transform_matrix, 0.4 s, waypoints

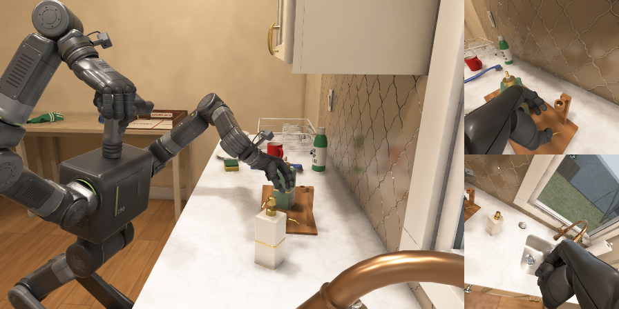R 373 -341 399, 0 0 -100, 100 0 0, 0, tips 21 44 81, 17 48 125, 6 43 74, -10 41 66, -22 39 60. L 624 112 136, 53 -10 -84, -24 -97 -4, 33, tips 15 -23 124, 23 -70 125, 6 -70 125, -10 -40 66, -21 -39 59. Base. Camera 812 -887 546, -33 90 -29, 94 35 0
right matrix: 0.001 1.000 -0.002 0.373 1.000 -0.001 0.003 -0.341 0.003 -0.002 -1.000 0.399; gripper: 0.000; thumb: 0.021 0.044 0.081; index: 0.017 0.048 0.125; middle: 0.006 0.043 0.074; ring: -0.010 0.041 0.066; little: -0.022 0.039 0.060
left matrix: 0.810 -0.240 0.535 0.624 -0.224 -0.970 -0.097 0.112 0.542 -0.041 -0.839 0.136; gripper: 0.033; thumb: 0.015 -0.023 0.124; index: 0.023 -0.070 0.125; middle: 0.006 -0.070 0.125; ring: -0.010 -0.040 0.066; little: -0.021 -0.039 0.059
base: 0.000 0.000 0.000

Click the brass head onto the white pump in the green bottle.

right matrix: 0.001 1.000 -0.001 0.373 1.000 -0.001 0.002 -0.341 0.002 -0.001 -1.000 0.398; middle: 0.006 0.044 0.074; ring: -0.010 0.040 0.066
left matrix: 0.811 -0.232 0.537 0.626 -0.212 -0.972 -0.100 0.112 0.545 -0.033 -0.838 0.030; thumb: 0.015 -0.022 0.124; index: 0.024 -0.070 0.125; ring: -0.010 -0.040 0.067
